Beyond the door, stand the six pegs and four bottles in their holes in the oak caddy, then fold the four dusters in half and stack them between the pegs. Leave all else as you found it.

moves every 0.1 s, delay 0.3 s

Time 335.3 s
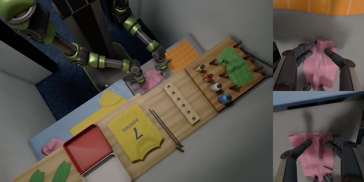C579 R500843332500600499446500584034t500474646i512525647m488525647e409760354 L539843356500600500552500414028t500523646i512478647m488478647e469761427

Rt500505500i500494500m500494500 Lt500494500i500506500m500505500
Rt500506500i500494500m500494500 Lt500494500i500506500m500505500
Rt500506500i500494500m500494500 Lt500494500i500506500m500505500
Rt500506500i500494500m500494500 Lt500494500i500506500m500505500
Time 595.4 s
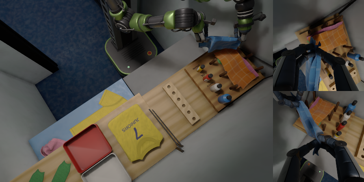C579 R582714360557579476463499407000t500492642i512505646m488508644e480719387 L624714358532593483502481402001t500500643i512480645m488485645e562718436

R511495497517505500500 L510496479500511500500
R511496497517505499500 L510496479500511499500
R511497497515505499500 L510497479500512498500
R512498497514506498500 L508497478501513497500
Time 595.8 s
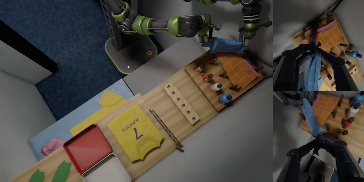C579 R586713359556582489458517411000t500492642i512506646m488508644e484717384 L628713351530594481490483402001t500500643i512480645m488485645e568714431

R512498496511506498500 L506498478501515496500i500511497
R513499495509507498500 L504499477502516495500
R513500494508507498500 L503500477501517495500
R513500494507508498500 L502501477502517494500
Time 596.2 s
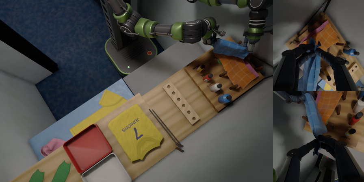C579 R591712358556583500453532418000t500492642i512506646m488508644e486715381 L632712344529593478476484404001t500500643i512480645m488485645e572710427

R513500494507508497500 L502500477501517494500
R514500494507508497500 L502500477502517494500
R514500495507508497500 L503500477501517494500
R514500494507508498500 L503500477502517495500
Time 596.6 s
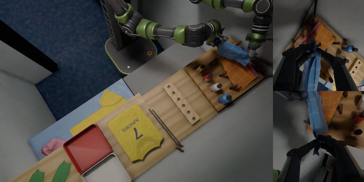C579 R596713356558582503447541426000t500492642i512506646m488508644e487714380 L633713336529592474458488410000t500500643i512480645m488485645e575706422

R513500494506508498500 L502501476502518495500
R513501493506507498500 L501500476502518494500
R513501492506507498500 L499502474501517494500
R512503490506507498500 L496503473501517493500
